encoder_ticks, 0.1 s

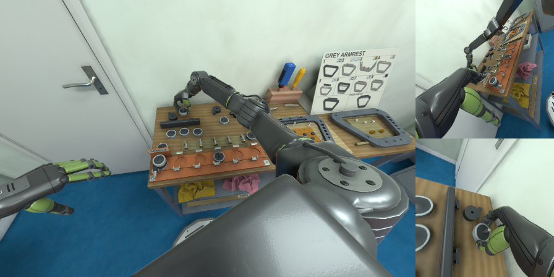R joints 65 26 -53 47 72 -59 -27, 675 -221 38, -2 -1 -100, 81 59 -2, 42, tips 15 20 124, 24 77 125, 6 77 125, -10 40 61, -21 40 55. L joints 50 84 -48 134 114 -44 -30, 335 171 196, 10 -29 -95, -33 89 -31, 96, tips 15 12 123, 21 -106 124, 4 -106 125, -13 -107 122, -28 -104 102. Torso joints 412. Base. Head -30 52. Camera 88 -37 554, 53 -31 -79, -50 -87 0
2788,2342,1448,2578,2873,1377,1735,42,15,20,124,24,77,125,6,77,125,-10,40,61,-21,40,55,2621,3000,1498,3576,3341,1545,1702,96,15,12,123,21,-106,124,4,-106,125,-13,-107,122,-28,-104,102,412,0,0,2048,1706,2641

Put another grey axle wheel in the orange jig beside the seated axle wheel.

2776,2420,1438,2757,2871,1329,1826,27,19,58,111,21,55,120,5,57,119,-10,41,58,-21,40,53,2622,3001,1499,3577,3342,1544,1703,96,15,12,123,21,-106,124,4,-106,125,-13,-107,122,-28,-104,102,412,0,0,2048,1707,2640
